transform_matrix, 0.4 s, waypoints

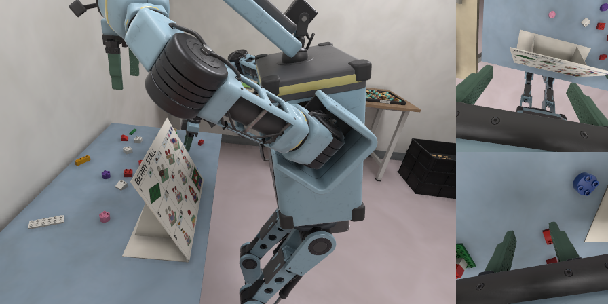R 394 -306 85, 19 4 -98, -23 97 0, 50. L 465 180 501, 0 0 -100, 2 -100 0, 110. Base. Camera 230 828 681, -2 -88 -47, -99 -3 9
right matrix: -0.955 -0.230 0.187 0.394 -0.225 0.973 0.044 -0.306 -0.192 0.000 -0.981 0.085; gripper: 0.050
left matrix: 1.000 0.020 -0.002 0.465 0.020 -1.000 0.000 0.180 -0.002 0.000 -1.000 0.501; gripper: 0.110
base: 0.000 0.000 0.000

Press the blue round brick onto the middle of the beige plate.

right matrix: -0.741 -0.645 0.187 0.362 -0.625 0.764 0.157 -0.241 -0.244 0.000 -0.970 0.074
left matrix: 1.000 0.020 -0.002 0.464 0.020 -1.000 0.000 0.180 -0.002 0.000 -1.000 0.501
